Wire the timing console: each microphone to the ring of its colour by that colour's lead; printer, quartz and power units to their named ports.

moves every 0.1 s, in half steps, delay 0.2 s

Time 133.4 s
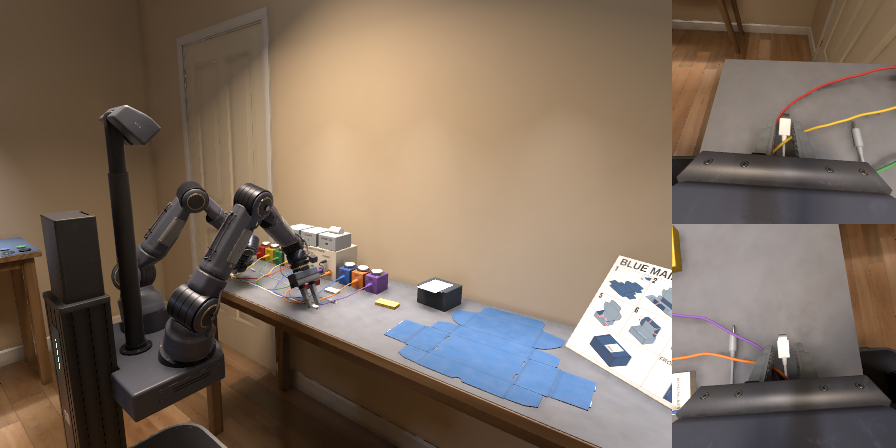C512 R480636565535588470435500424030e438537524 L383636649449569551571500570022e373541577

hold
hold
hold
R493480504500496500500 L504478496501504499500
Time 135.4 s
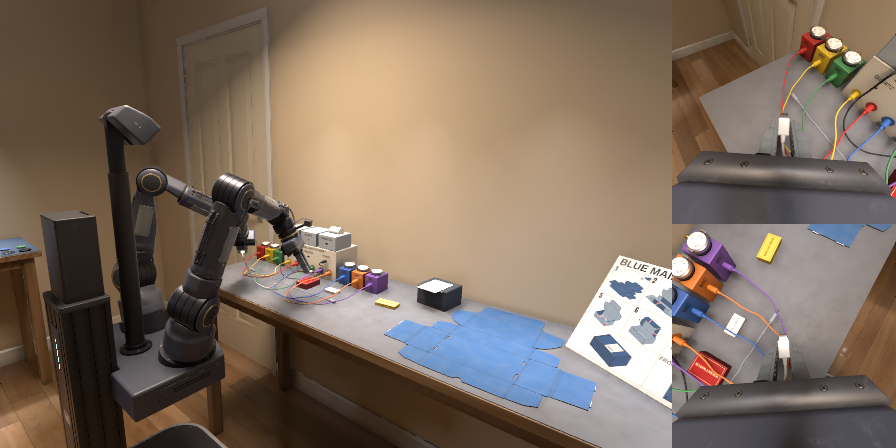C512 R475606573547588496492500400016e429529503 L403605634491570571599501513015e345526567

R517484538500476500500 L571478509499540499500
R518484539501476499500 L580476509499540499500
R517482538501476499500 L582474508501540499500
R518482536500476500500 L592472509501540499500
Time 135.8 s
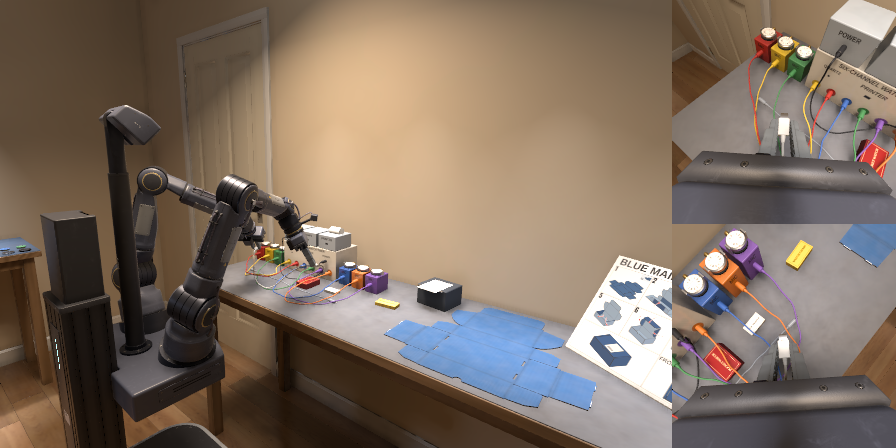C512 R479603581546588504509500400016e431530506 L418601636512570570599500483015e344526570

R517482538500476500500 L595470509500540500500
R520482540501476499500 L599472511500540500500
R521480542501474499500 L599478511500540497500
R523478552500468500500 L590498512500536497500
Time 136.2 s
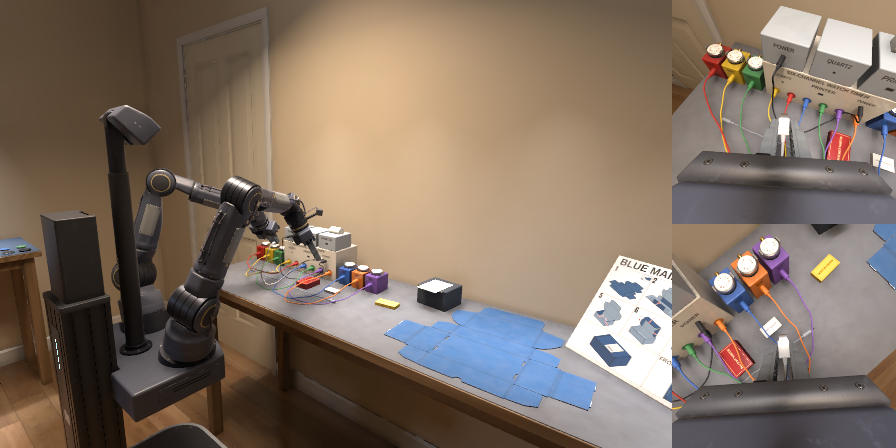C512 R483599590545588512527500404016e433531509 L438595638531570564590501456015e349528575

R526474560500462500500 L573520513500528500500
R529474565500460500500 L547548514500516500500
R525476567501460499500 L527564512
R509484569501464499500 L513566512
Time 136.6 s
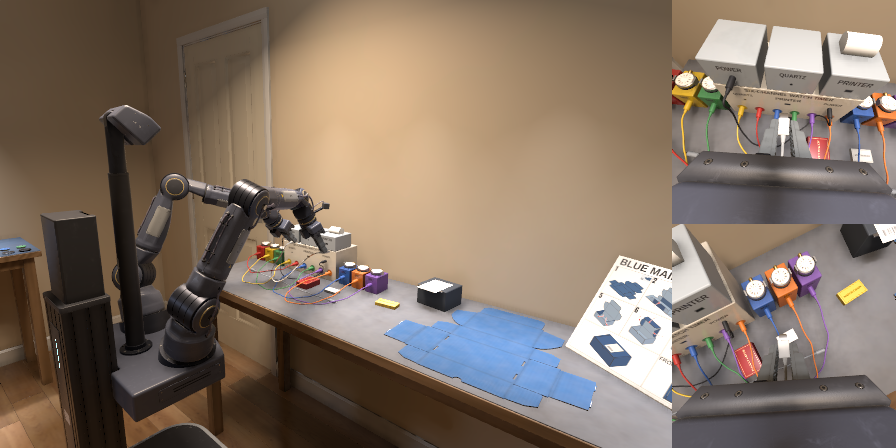C512 R489595601541588523549500413016e437534514 L456597641545570555577500437015e357533583

R494496574501470499500 L510560515500502500500
R473510582501474499500 L513550521
R458522584500478500500 L516540523
R457522572500484500500e506530552 L515528519
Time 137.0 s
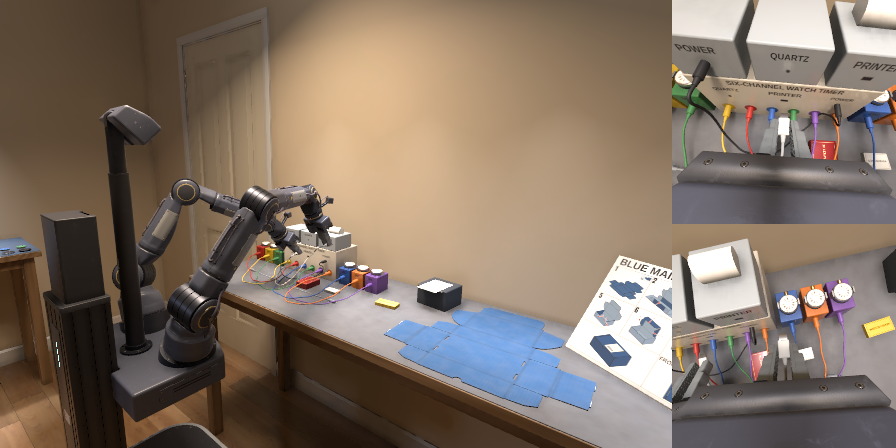C512 R491593616534588532569500427016e442540523 L460610644546570554576500435015e365537585

R468518552500490500500 L512518514
R481508526 L506508505
R490500507501498499500 L500502500
L496498499
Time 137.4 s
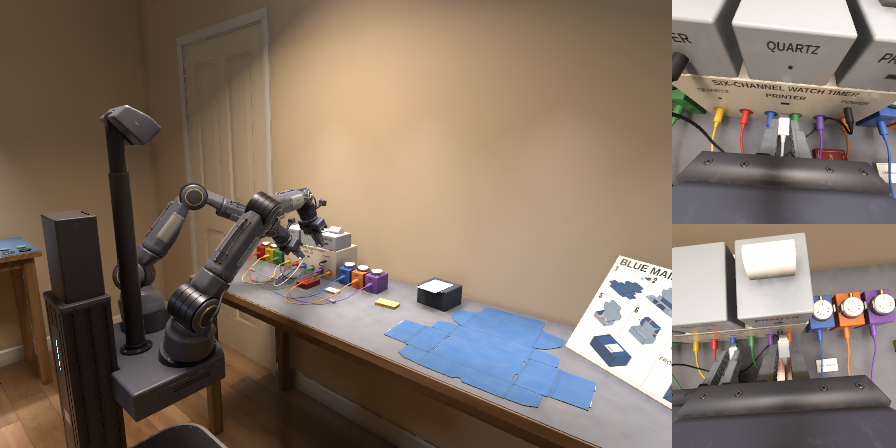C512 R484598630530588535576500435016e443545533 L463616648546570554576500435015e370541588

hold
hold
hold
hold
hold
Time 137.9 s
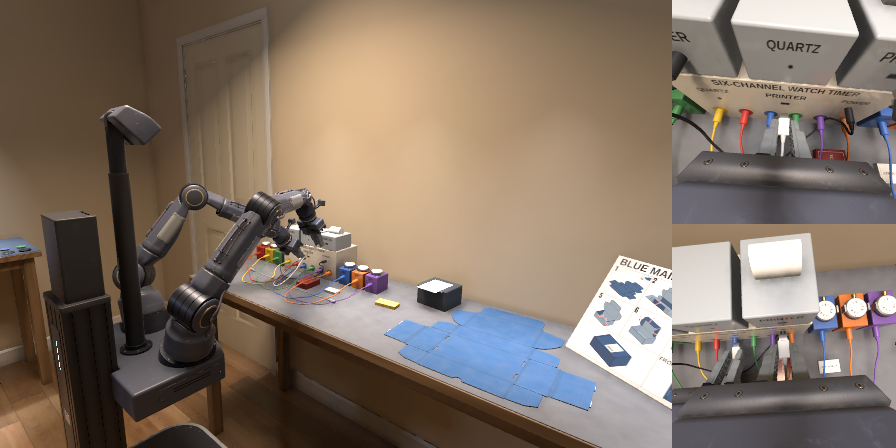C512 R483598630531588536576500435016e443545534 L463616648546570554576500435015e370542588

hold
R506498505499500501500 L504496507499500501500
R512498514 L512494514497502503500
R515498516 L513498518
R510498515 L510498515
R510496512 L510498512
R512498517501500499500 L513496515500500497500
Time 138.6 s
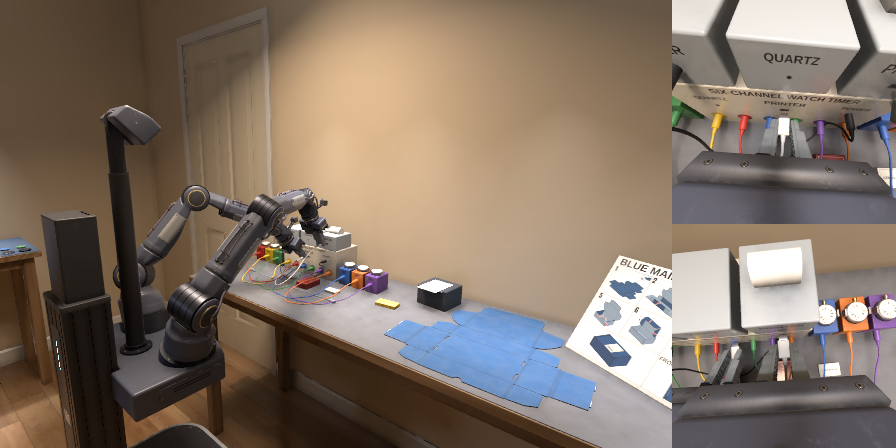C512 R485598633530589535576500435016e444548537 L465616651546571553575500434015e371544591

R516498521503500497500 L516496521
R521500525504500496500 L521496525504500496500
R519500521 L518498522
hold
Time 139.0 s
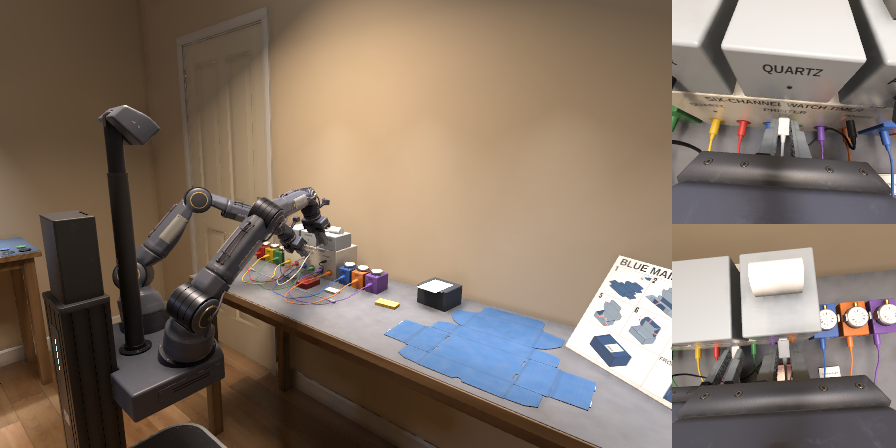C512 R487597635530589534576500435016e444551541 L467616652545572552576500435015e373546594

R515498516507500496500
hold
hold
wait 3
R507498507506500497500 L506496508503500497500
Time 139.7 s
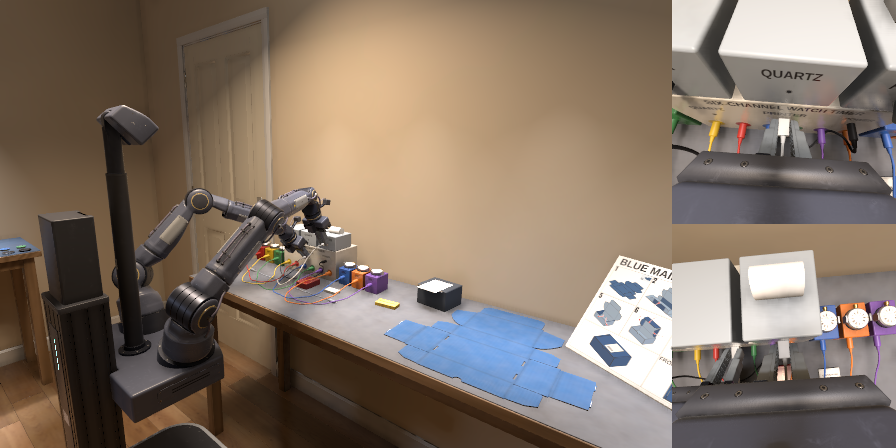C512 R487597635530589534576499435016e444553543 L467616653545572553576500435015e374547594

R499498499 L499496499
R497498497503500497500 L497496497500500497500
R499498499501500499500
R499498499
hold
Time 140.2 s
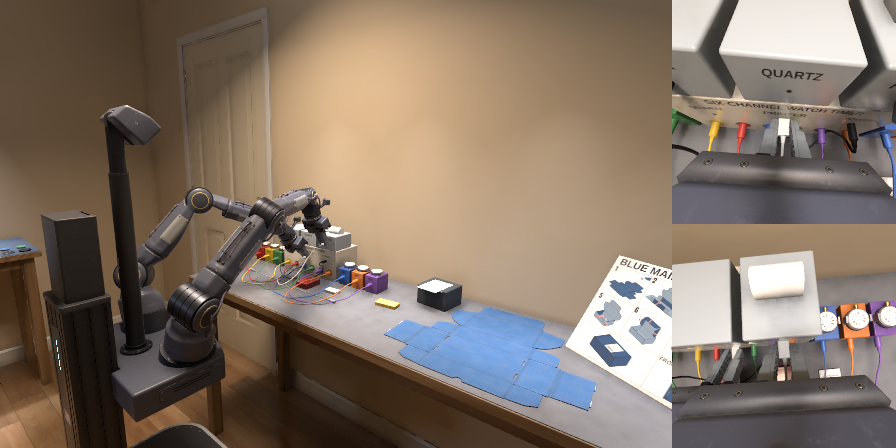C512 R487598635530589535576500435016e444550541 L467616653546572553576500435015e373546593

R499498499500500500511 L499496499501500499511
hold
hold
hold
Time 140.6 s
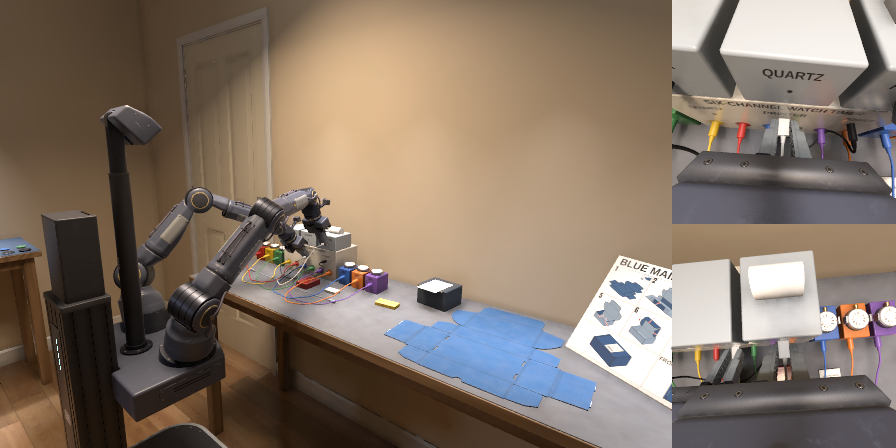C512 R487598635530589535576500435016e444550541 L467616653546572553576499435015e373546593

L497498497
hold
R497496497 L496498496
R488482486501502499500 L485488486500496500500
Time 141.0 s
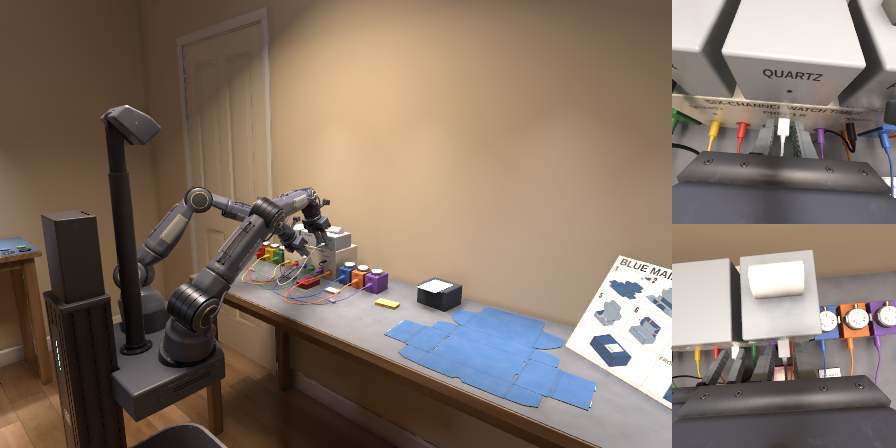C512 R487598635530589535576500435027e444550540 L467616653546571553576499435026e372546593

R481466471501506499500 L474472475500490500500
R480450451501510499500 L463454463501484501500
R491446434500512497500 L459442456501482501500
R524458418500514497500 L459424459500480500500
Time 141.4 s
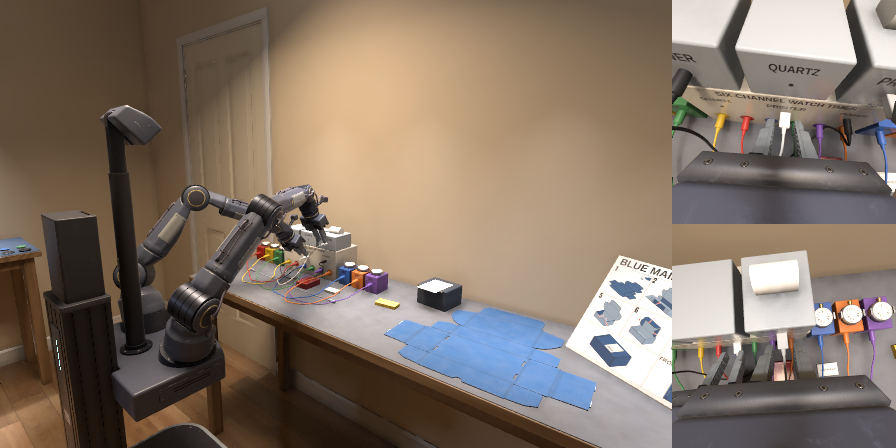C512 R485593631532588535574500433027e443547537 L464612650544571555579499438026e371543590

R554480413499516499500 L459412473500476500500
R554512419500524497500 L446420493500472500500
R537534425501532496500 L424438514501468501500
R517548434500538494500 L405460532501464501500
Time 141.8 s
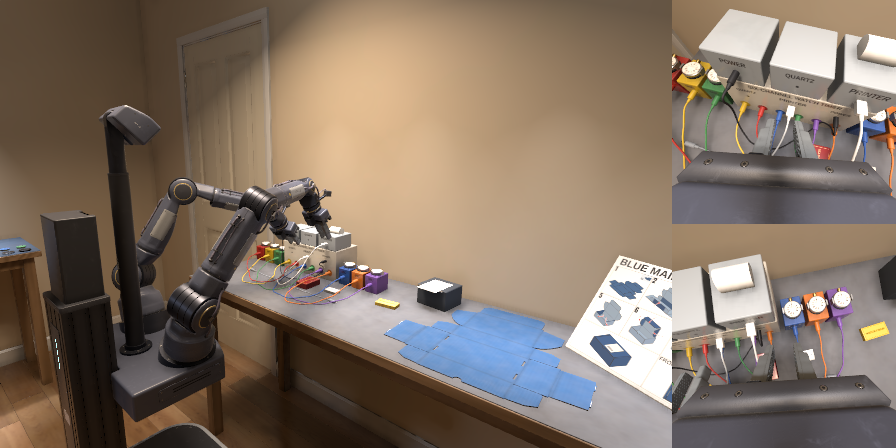C512 R492587615537588531567498425027e441540525 L455596642534571561587500451026e364536581

R505552445500540494500 L401482539500462500500
R498554452500540494500 L405496540500462500500
R498548455500540494500 L415500533501462501500
R499540460500540494500e493500510 L426500527501462501500
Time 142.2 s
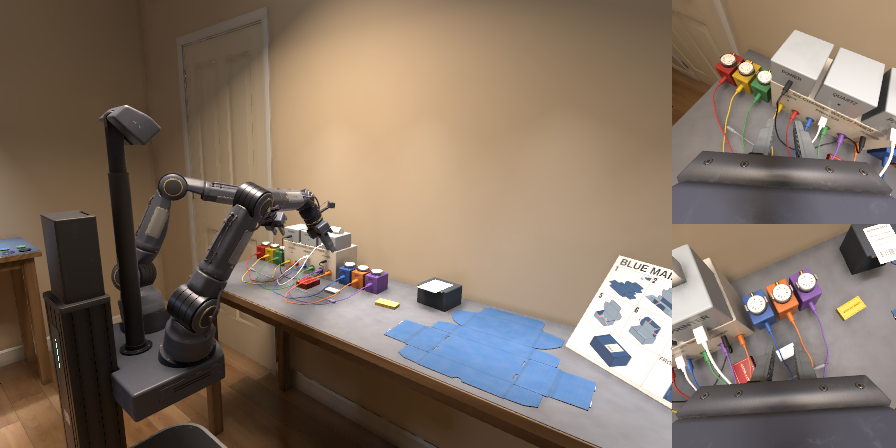C512 R495597602547586520544497410027e439536518 L437590649517571568597500475026e357532578

R499534466500540494500e496504516 L433500525501462499500
R498528470500540494500 L439498522501462499500
R496524472500540494500 L441498519501462501500
R498522473500540494500 L447504519501462501500
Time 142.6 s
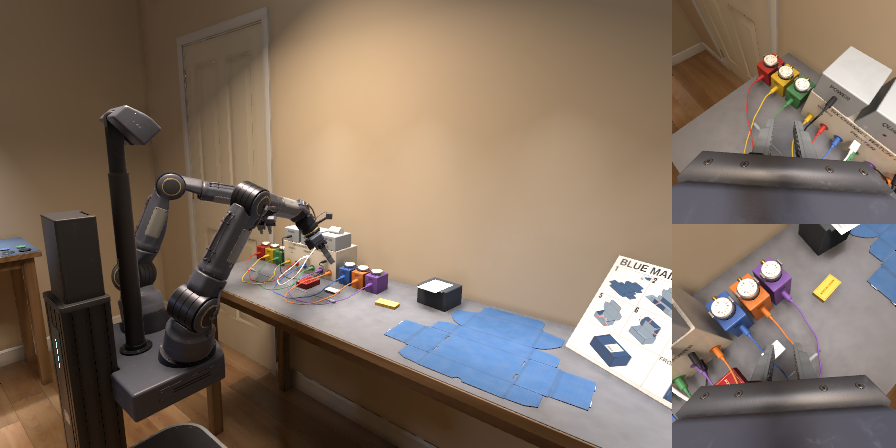C512 R496606594554584505516496401027e437536520 L422590655499571571600500502026e355531577

R499524472500540494500 L450510519501462501500
R498524473500540494500 L454522520500462500500
R496522475501540493500 L462536517500464500500
R496522475501540493500 L472560518500462500500
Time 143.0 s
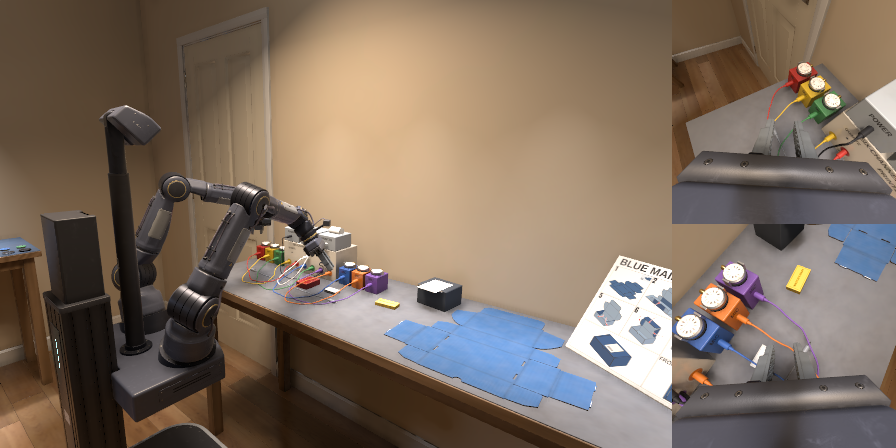C512 R496611588557582489487495401027e435537525 L411591659479570568596501529026e358532577

R496524472500540494500 L485578516501464501500e560542526
R496524472500540494500 L495594514501468501500e568550530
R496526475500540494500 L502596510500470500500
R495528479500538494500 L504582507501472499500
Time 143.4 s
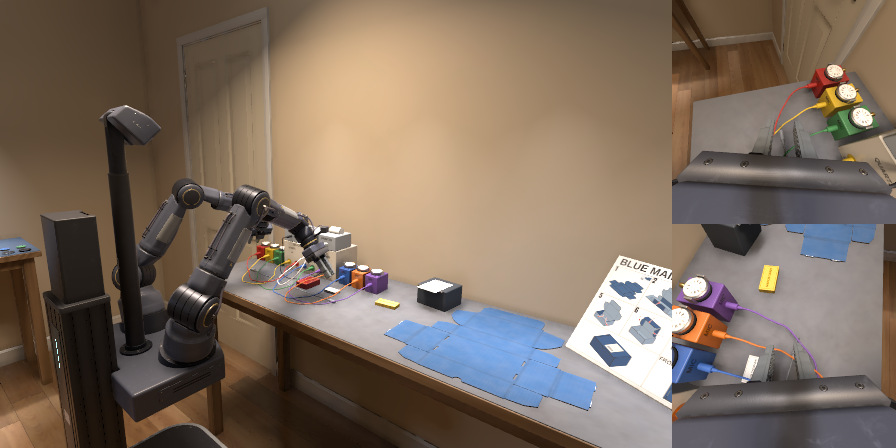C512 R495616583555579473459497409027e434539531 L406605663461570561585501553026e368538580

R495532482500536494500 L502568504501476499500
R495530487501530496500 L499548499501480499500
R496524493500522497500 L497530497500484500500
R497514497 L497514497500490500500
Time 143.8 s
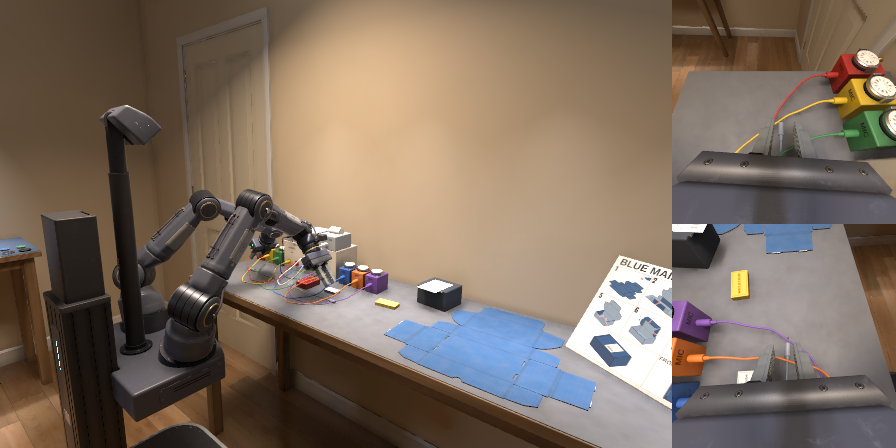C512 R494623579549577459436499423027e435543538 L407622665450569552573500569026e381550586

hold
hold
hold
hold
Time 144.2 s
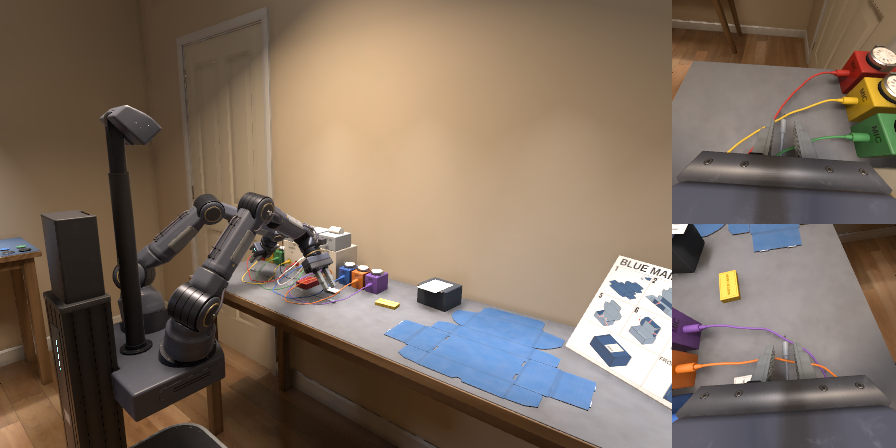C512 R494625578546577455430500428027e436546542 L407625664447569549568500573026e384553587

hold
hold
R499498499500500500494
hold
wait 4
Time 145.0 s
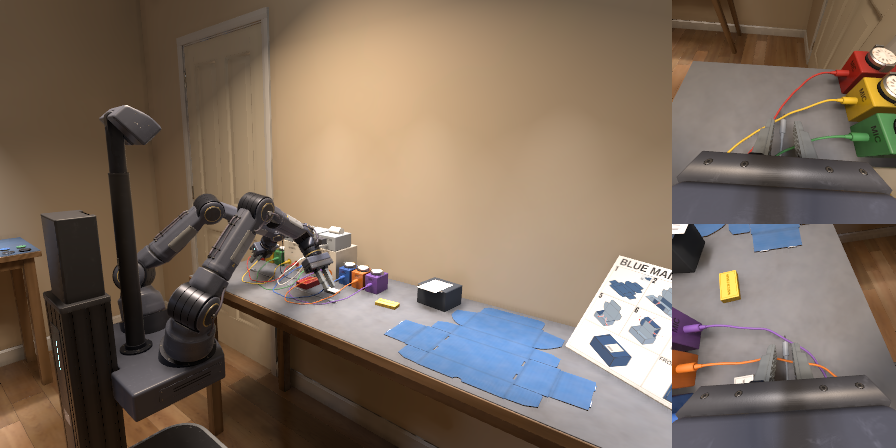C512 R494625578546577455431500428021e436545542 L407625664447569549568500573026e384553587

R500508497 L497508500500502500497
R504524493501502499500 L493524504
R507536490 L489536506500502500500
R507538490500502500500 L489538506
R503534491 L490534505
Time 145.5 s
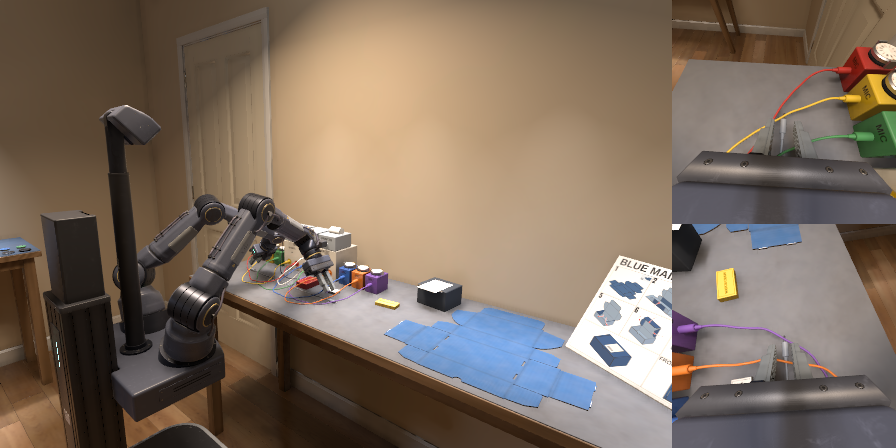C512 R495629578546577455430500429021e436546542 L406628665448569550569500572026e384554587

R501530493 L493532504499502499500
R501518496 L496522502
R500510497
hold
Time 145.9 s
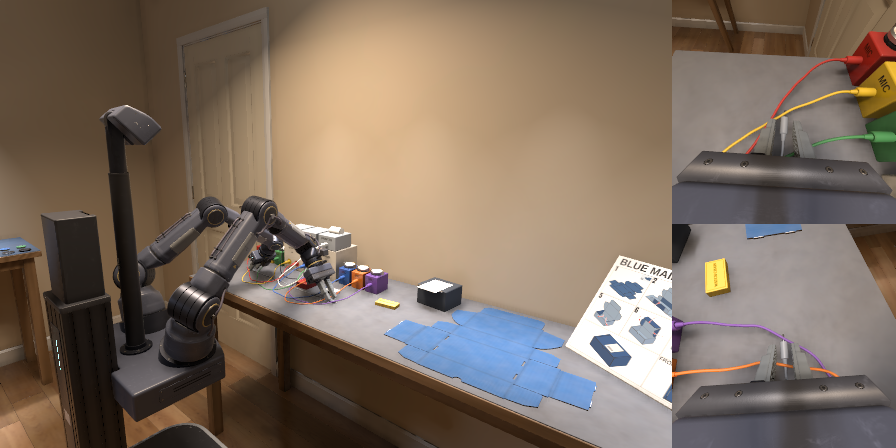C512 R496636576546577455430500429021e438548544 L405635666449570550570500572023e385556589

hold
R499498499500500500479 L499498499500500500476
hold
hold
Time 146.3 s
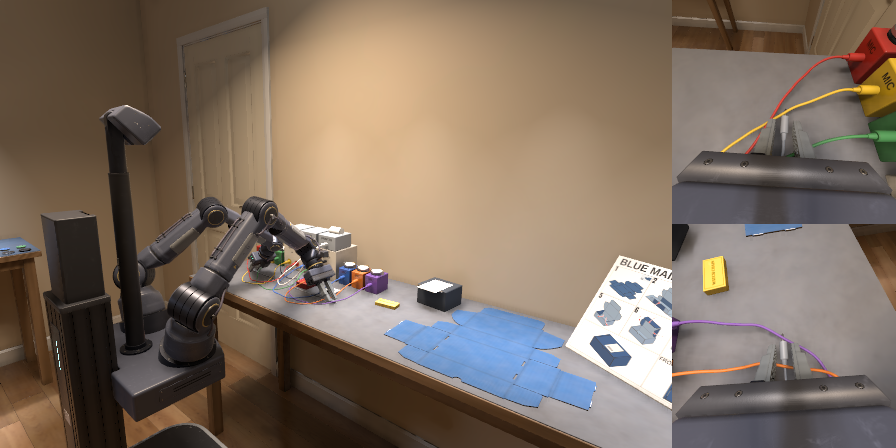C512 R496636576546577455430500429021e438549544 L405636666449570550570500572023e386556589

hold
hold
hold
hold
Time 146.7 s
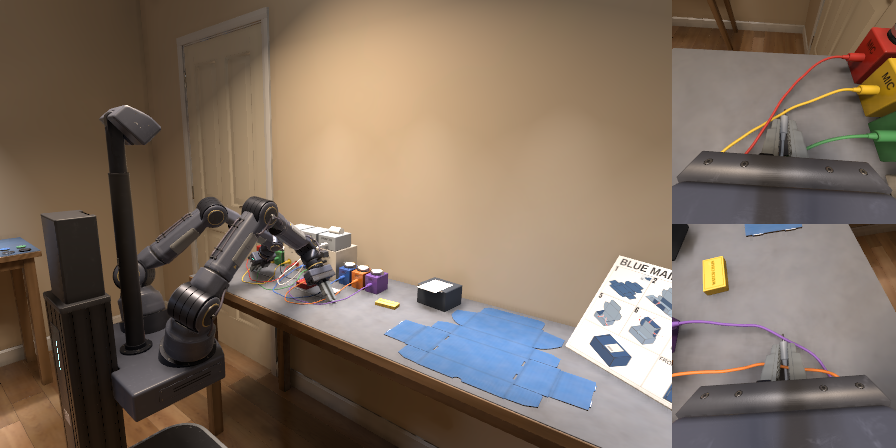C512 R496636576546577455430500429010e438549544 L405636666449570550570500572010e386556589

hold
R493478504501498499500 L504478496500502500500
R485458505503496500500e494482480 L508458488500504500500
R466446490503490500500 L503446476501510499500
R451450471503486500500 L496446466500516500500
R436460448503484500500 L489454459501520501500
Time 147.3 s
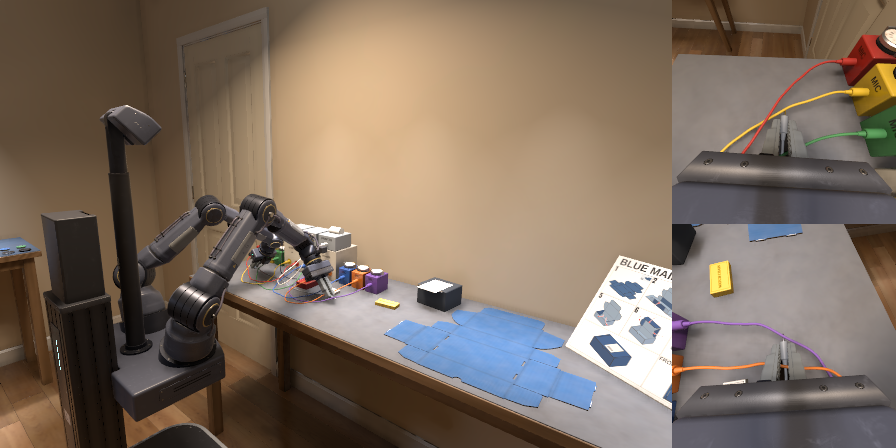C512 R494631577547577457431501428010e437547542 L406631665450570551571500570010e384554588

R427470435504482501500 L484464458500520500500
R422476428506480500500 L483468457500522500500
R418474429506480500500 L484468458500524500500
R423466445506476503500 L489468462500528500500
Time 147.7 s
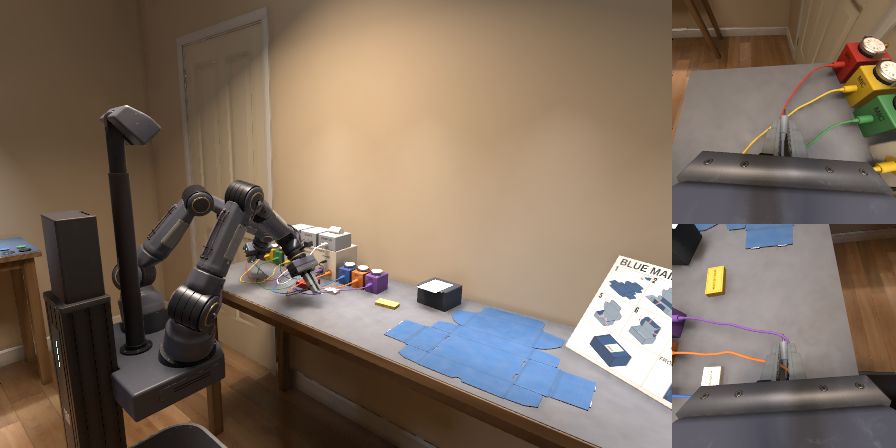C512 R481624566552578466441503419010e430535527 L404622656458570558581500559010e377544579

R430458467506472503500 L492468471500532500500
R449450505507468501500 L498472482500534500500
R464444535508464500500 L503476491500534500500
R478440556510462501500 L508480500500532500500
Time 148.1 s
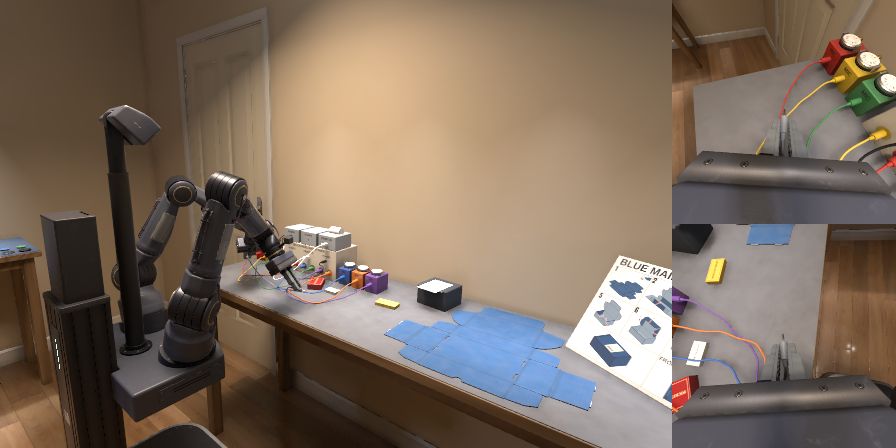C512 R466616557557580480458508410010e424528505 L402616649471569566592500540010e365535573

R483440566510462501500 L510482504500532500500
R485440568510462501500 L512482508500532500500
R484440570510462501500 L513480509500532500500
R484444567511464500500 L516482509500532500500
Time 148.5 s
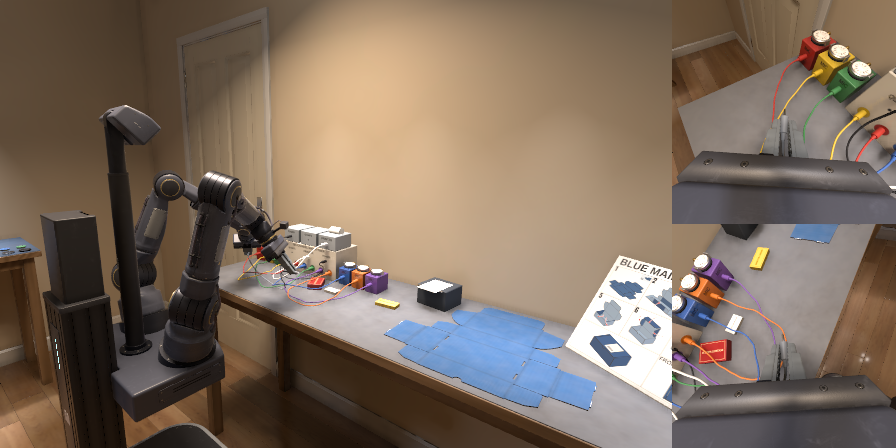C512 R462604569559581502484514402010e422527496 L404612649488569571599500517010e356530572

R485448568511464500500 L519486509500532500500
R488454571511462500500 L519490509501532499500
R491462574510462501500 L520492511500532497500
R493466578510462501500 L524494512500534500500
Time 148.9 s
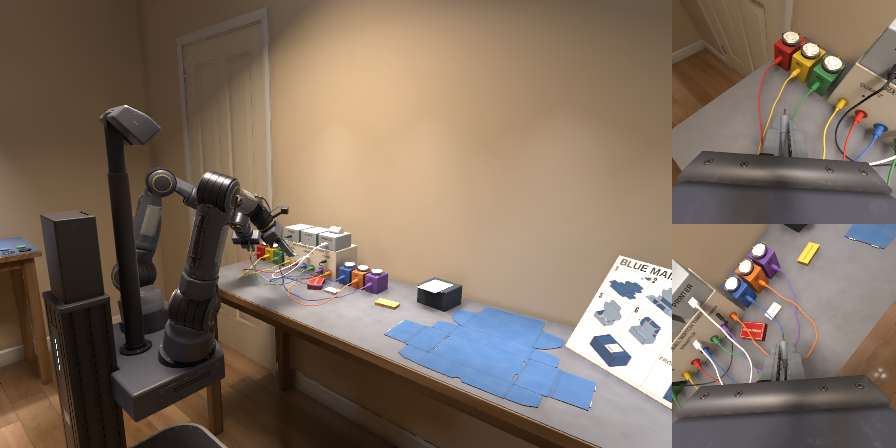C512 R459593583555580523510521403010e422527494 L408609652504569572600500494010e348528575

R493472578511464500500 L529496513500534500500
R494480579511464500500 L532500513500532500500
R497486582511462500500 L533502514500532500500
R503492585510462501500 L536506514500532500500
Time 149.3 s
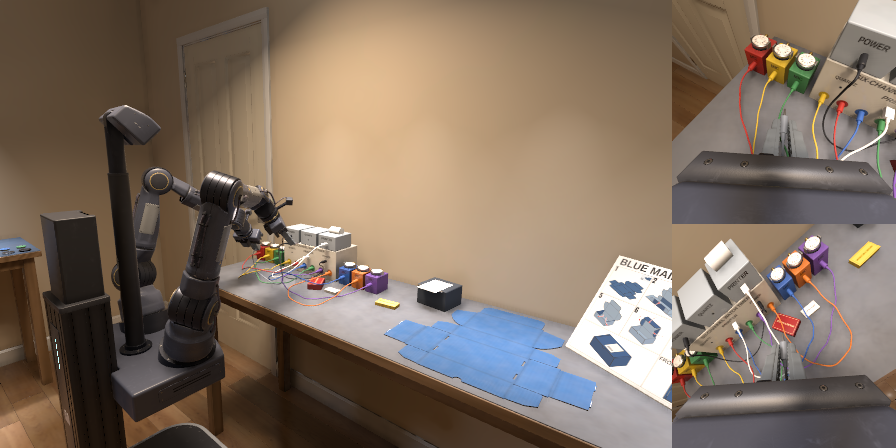C512 R457587600546578543535528411010e423527497 L414608654521569569595500470010e343527578

R503498585510462501500 L537510516500532497500
R503502588511464500500 L539512517500532497500
R505506589511466500500 L540512518500530500500
R506512582508472500500 L540514521500524500500
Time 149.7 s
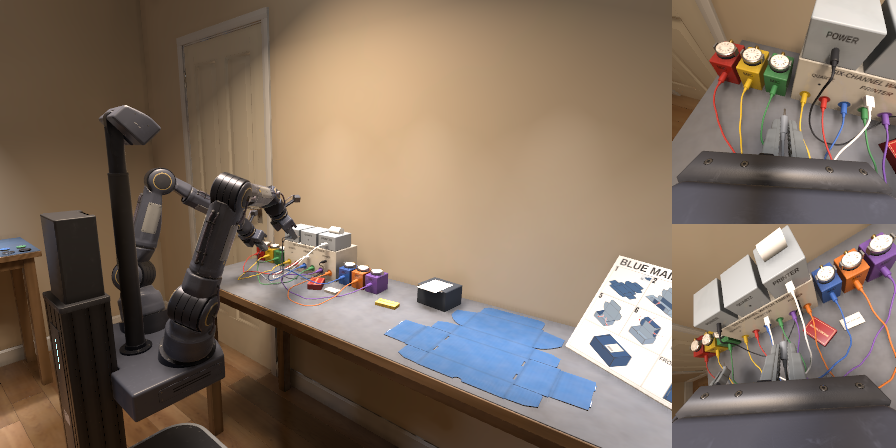C512 R458586618531575559558534426010e427529506 L422610658537569562586499449010e343528584

R507520575506480500500 L539516526500518500500
R506528563 L538516527
R509534558503496500500 L536514526
R509534549 L539514514
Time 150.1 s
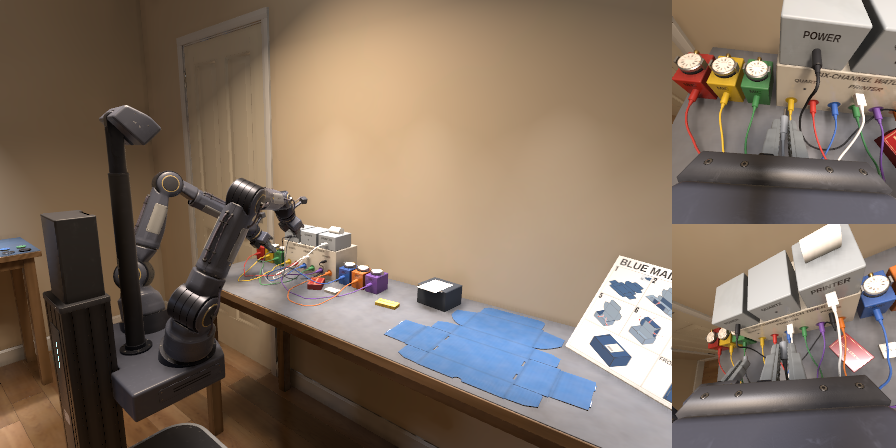C512 R460589635520572567570537439010e434534518 L430613663546570555577500436010e345532593

R507528537500500500500 L538510500
R504520525 L535506489
R502514518 L529502483
R500508508 L517500488500502500500
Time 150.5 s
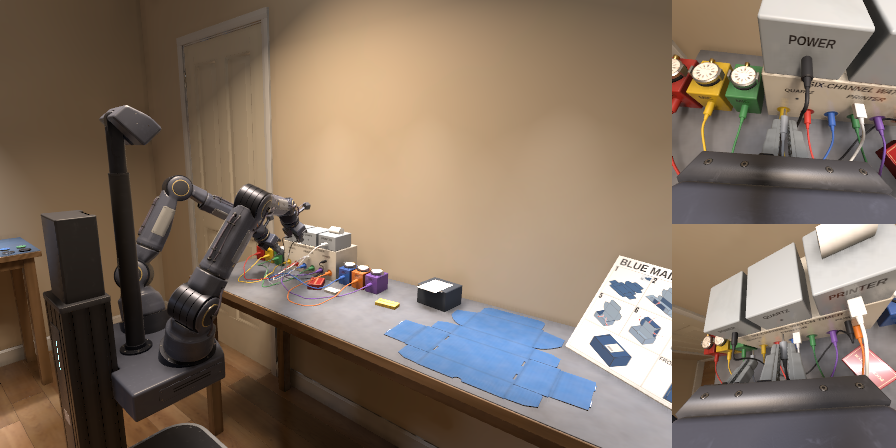C512 R462596645520571567570538440010e436539528 L438616665546570555577500436010e353536597

L505500494
R497498500
hold
R499498499
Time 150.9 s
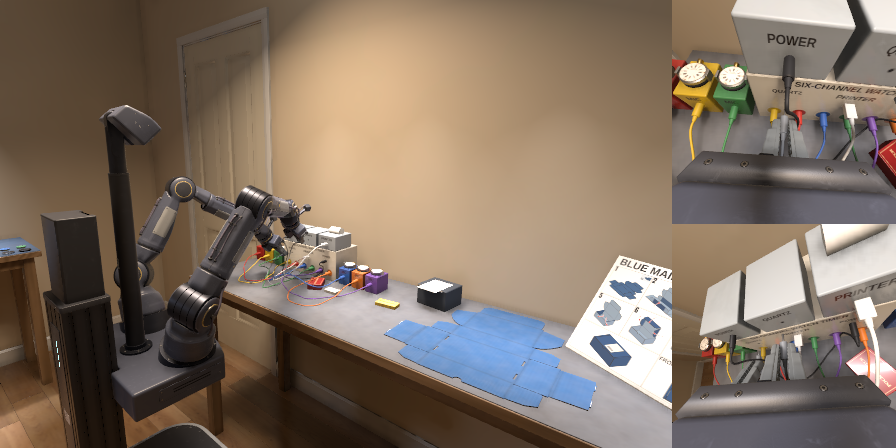C512 R462598647520571567570538440010e437540531 L441617664547570555576500435010e356537596

hold
hold
R500498497
hold
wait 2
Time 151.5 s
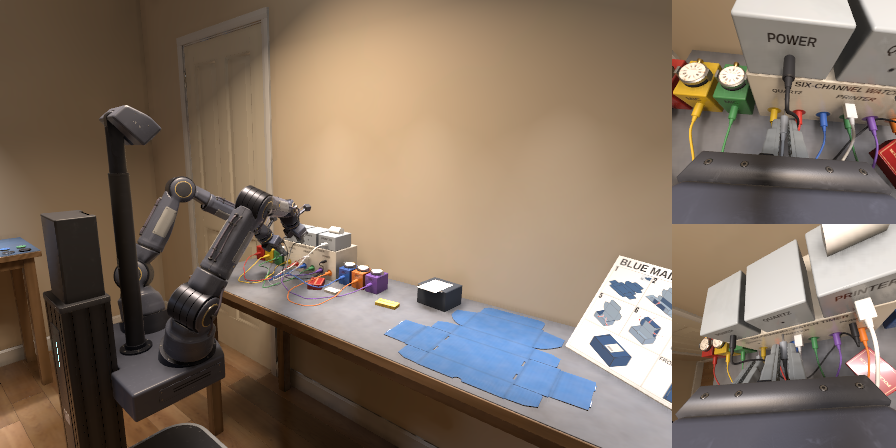C512 R462598647520571567570538440010e437540531 L441617664547570555576500435010e356537596

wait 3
R506498505 L507498507
R515498514499502501500 L515498514
R516500518 L516498518
R513500515 L513496515
R513498515501500499500 L513498515501500499500
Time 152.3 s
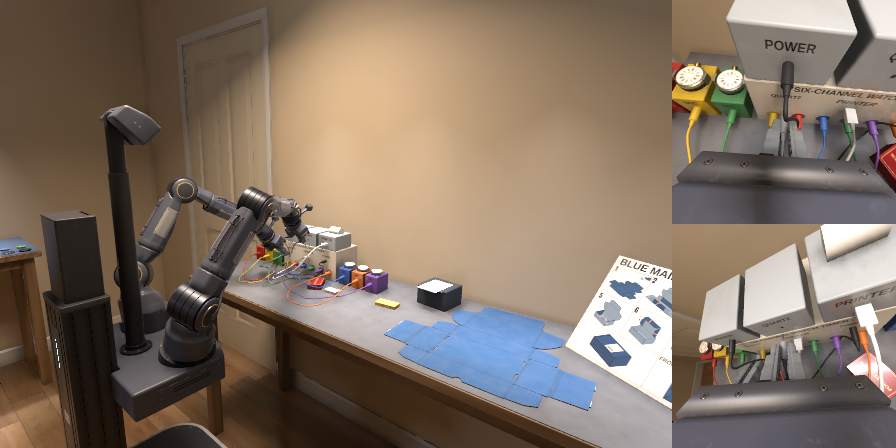C512 R464598649520572567570538439010e437541533 L444617666547570554576500435010e357538598

R516496518503500497500 L516498518
R521498522 L521498522503500497500
R521498525504502498500 L522498526
R518498522 L521498525
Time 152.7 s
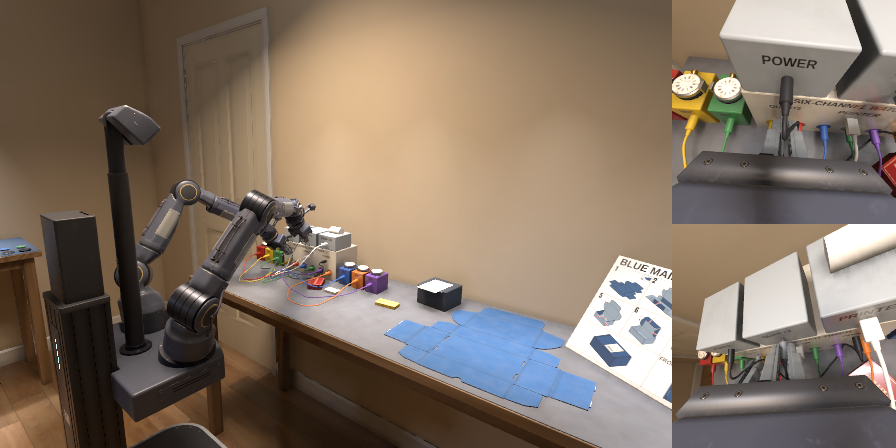C512 R467598652520572567570537439010e439544537 L446617669546570555576500435010e359540600

L515498516504502496500
hold
hold
hold
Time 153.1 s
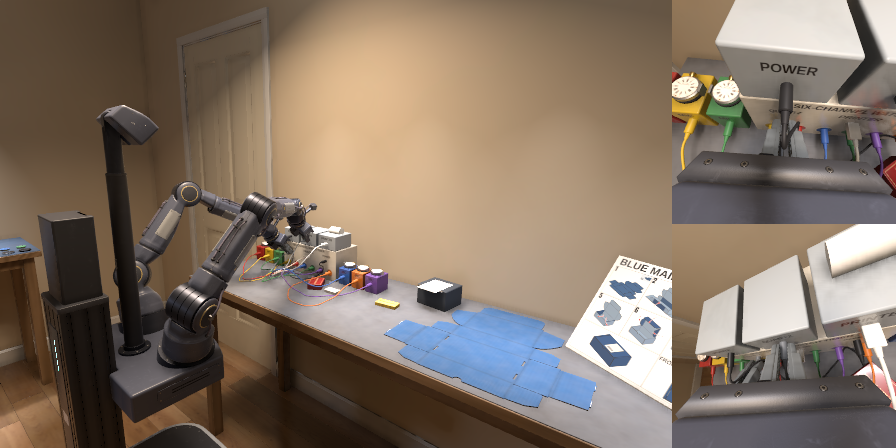C512 R467598653520572566570537439010e439546539 L447617670546570554576500435010e360542602

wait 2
R506496505504502498500 L507498507503500497500
R498496496503500500500 L500498497501500499500
R497496494 L498498496
hold
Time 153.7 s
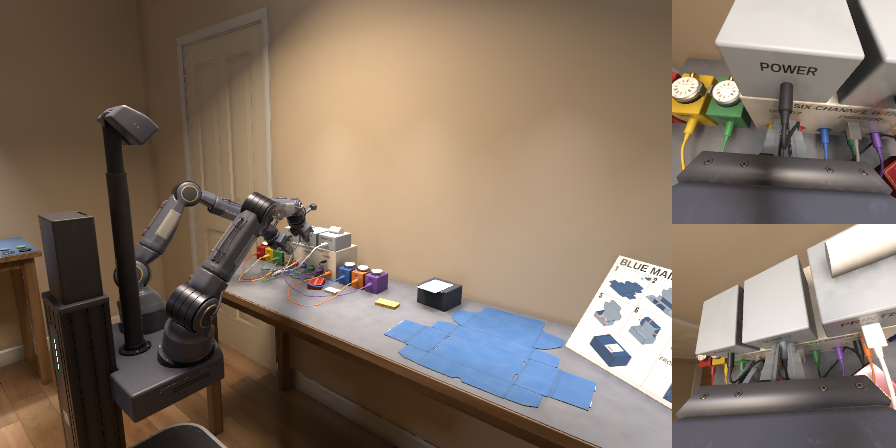C512 R467598653520572566570537439010e439546539 L447617670546570555576500435010e360542602

hold
R497496497500500500512 L499498499500500500510
L499498499500500500508
hold
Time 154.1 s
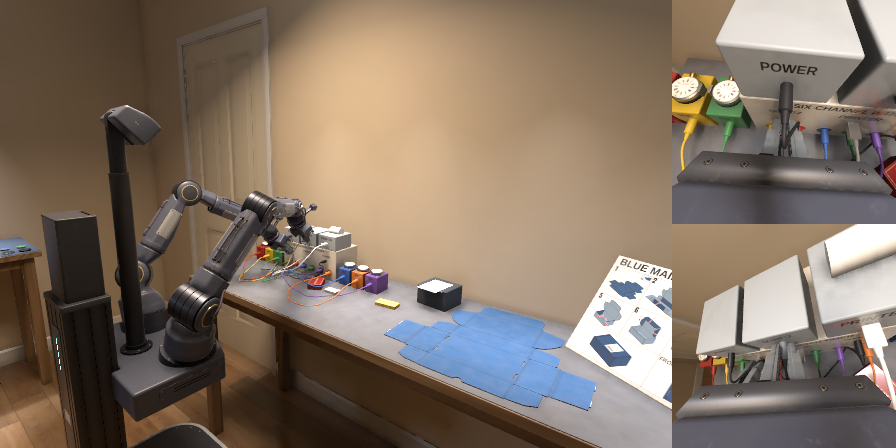C512 R467598653519572567570538439010e439545538 L447617670546570555576500435010e359541601

hold
L498498496
hold
R498500496 L497498494
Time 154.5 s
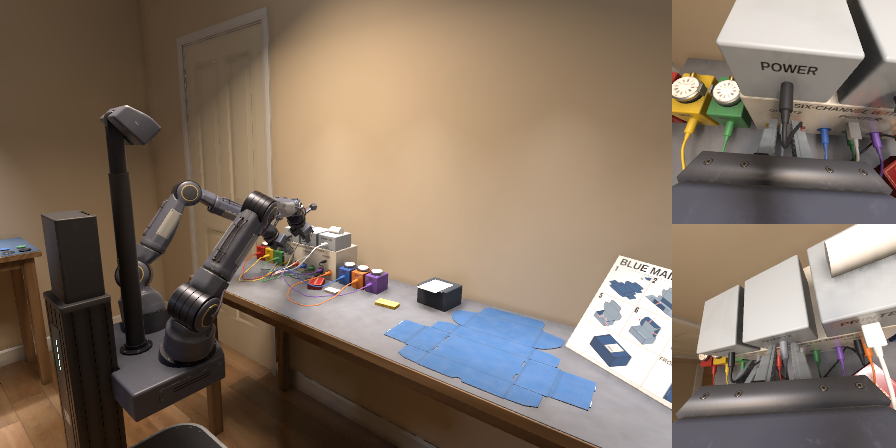C512 R467597653519572567570538439022e439545537 L447616670546570555576500435018e359541601

R491492486 L484496482
R483478471 L470494464
R476464453500500497500 L453490445
R475460439497498497495e492468444 L444488434
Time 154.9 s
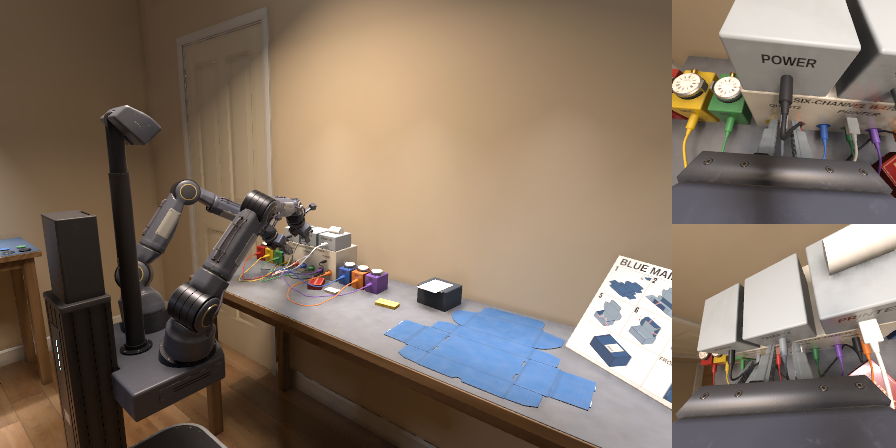C512 R466597651519572567570538439022e439544536 L445616667546570555576500435018e358540600

R492462424496496496500 L437484430
R514468415491492492489 L434482433500500500500
R529476410488488489500 L426474436e422468463
R539482411487488488488 L419466441
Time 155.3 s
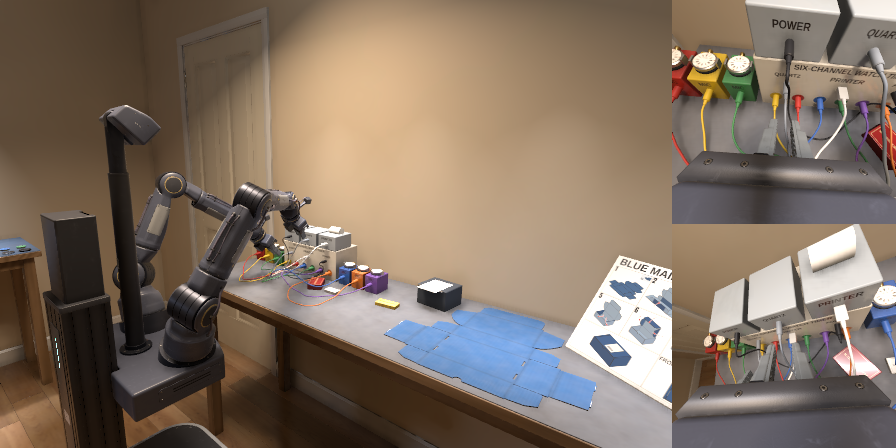C512 R464589638520572566572535440022e437537524 L433614654547569555576500435018e350532589

R549496412487486488500 L410458449
R556508416485486486500 L405452461497498503500
R561526426485486486500 L399454482493496504500
R563540436487486485494 L394456502490496507500
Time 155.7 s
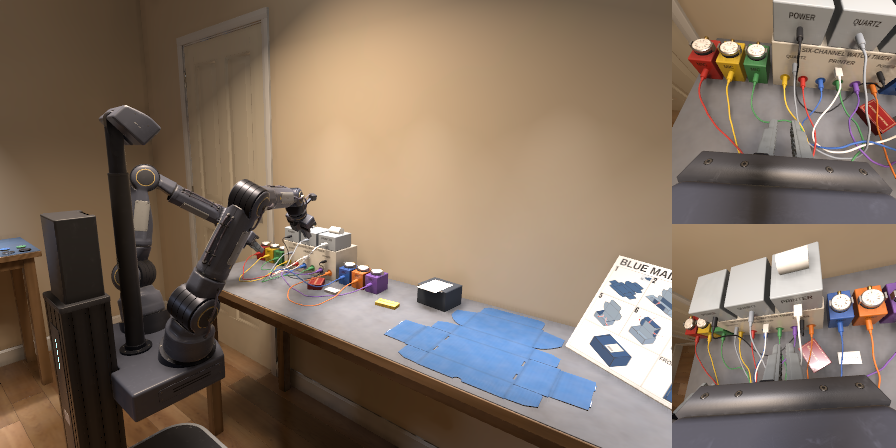C512 R473587619521576561580523445006e438534510 L416606642547569555576500435018e331526583

R559558448487486485500 L392462522488494510500
R555572461487486485500 L391464535486492512500
R534582488488488489500 L397470543483490512500
R516588507491492492500 L396470548482490513500
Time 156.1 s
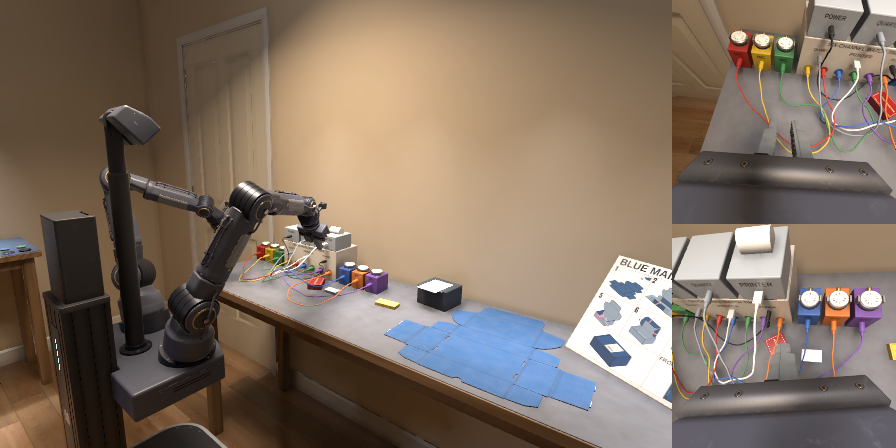C512 R485597607523580556587509452000e440535504 L394598644541576551578499438018e305528584

R503578517494494495500 L396472550484490515500
R496564516496496496500 L403474546485490513500
R495554509 L421478538488492510500
R493538504 L446484526490494507500
